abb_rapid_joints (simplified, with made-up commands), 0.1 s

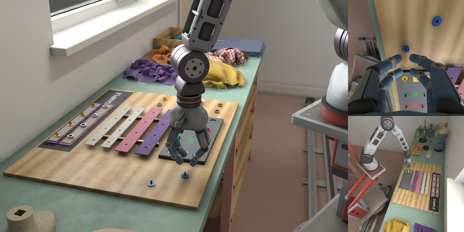R joints 35 37 124 -5 20 32, 642 -261 57, -3 -2 -100, 47 -88 0, 15, tips 18 -16 146, 18 15 146, -18 15 147, -18 -15 147. Torso joints 417. Base. Camera 1322 362 581, -65 -64 -41, -71 71 0
MoveAbsJ [34.7,37.2,123.5,-5.4,20.1,32.1], v10, fine, tool0;
g_MoveTo 15.3;
Set_thumb [18.4,-15.9,146.5];
Set_index [18.4,15.4,146.4];
Set_middle [-18.4,15.5,146.7];
Set_ring [-18.4,-15.2,146.9];
Set_torso [416.8];
Set_base [0.0,0.0,0.0];

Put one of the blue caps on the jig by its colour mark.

MoveAbsJ [34.6,38.2,123.2,-1.5,18.6,28.6], v200, fine, tool0;
g_MoveTo 15.9;
Set_thumb [18.4,-16.6,146.7];
Set_index [18.4,15.3,146.2];
Set_middle [-18.4,15.2,146.1];
Set_ring [-18.4,-15.0,146.1];
Set_base [-0.1,0.0,0.0];
